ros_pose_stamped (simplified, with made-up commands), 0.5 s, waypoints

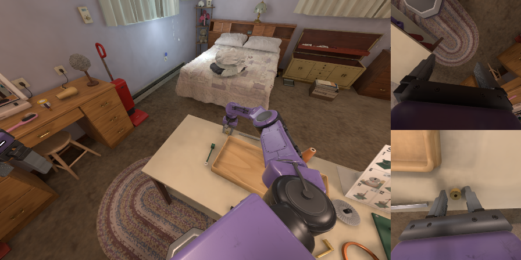R 539 -580 782, 0 0 -100, 78 63 0, 44. L 509 269 1150, 0 0 -100, 45 89 0, 94. Base. Head -32 47. Camera 118 -42 1485, 58 -36 -73, -53 -85 0
right_pose: {position: {x: 0.5386, y: -0.5797, z: 0.7822}, orientation: {x: 0.429, y: 0.903, z: 0.000, w: 0.001}}
right_gripper: {position: 0.0438}
left_pose: {position: {x: 0.5088, y: 0.2685, z: 1.1499}, orientation: {x: 0.232, y: 0.973, z: 0.001, w: 0.000}}
left_gripper: {position: 0.0940}
base: {forward: 0.0000, left: 0.0000, turn_left: 0.000}
head: {pan: -0.558, tilt: 0.818}

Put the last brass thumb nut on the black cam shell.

right_pose: {position: {x: 0.5387, y: -0.5805, z: 0.7919}, orientation: {x: 0.421, y: 0.907, z: 0.000, w: 0.001}}
right_gripper: {position: 0.0003}
left_pose: {position: {x: 0.5089, y: 0.2685, z: 1.1498}, orientation: {x: 0.232, y: 0.973, z: 0.001, w: 0.000}}
